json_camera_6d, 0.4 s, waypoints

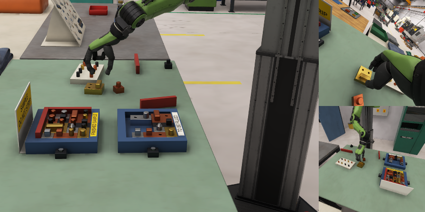R -201 -121 1490, -5 91 41, -99 -10 9, 36, tips 15 21 124, 24 72 126, 6 72 125, -10 40 66. Base. Camera 558, 4 -92 -39
{"arm": {"position": [-0.201, -0.121, 1.490], "rotation": [-0.127, 0.398, -0.909, -0.991, -0.098, 0.095], "gripper": 0.036, "thumb": [0.015, 0.021, 0.124], "index": [0.024, 0.072, 0.126], "middle": [0.006, 0.072, 0.125], "ring": [-0.010, 0.040, 0.066]}, "base": [0.000, 0.000, 0.000]}

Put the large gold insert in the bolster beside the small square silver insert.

{"arm": {"position": [-0.206, -0.109, 1.495], "rotation": [-0.052, 0.401, -0.915, -0.996, -0.082, 0.021], "gripper": 0.036, "thumb": [0.015, 0.021, 0.124], "index": [0.024, 0.073, 0.125], "middle": [0.006, 0.072, 0.125], "ring": [-0.010, 0.040, 0.065]}, "base": [0.000, 0.000, 0.000]}
